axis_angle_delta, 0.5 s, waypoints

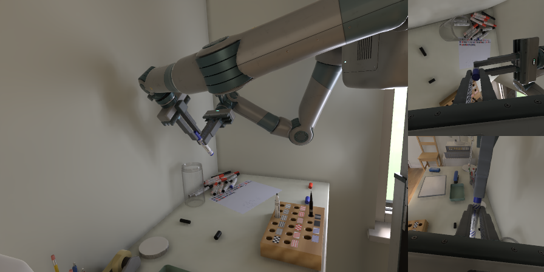R 595 -184 315, 44 73 -52, 83 -56 -8, 18. L 617 -157 347, -40 -47 -79, -40 -68 61, 18. Base. Camera 476 742 530, 12 -97 -21, -99 -11 -8

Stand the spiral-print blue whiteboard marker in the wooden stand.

right position: -0.5 -0.8 0.6; rotation: 0.17 0.19 -0.97 0.5; gripper: 4.6
left position: 0.0 0.0 0.0; rotation: 0.16 -0.99 -0.01 0.1; gripper: 1.2
base: 0.0 0.0 0.0
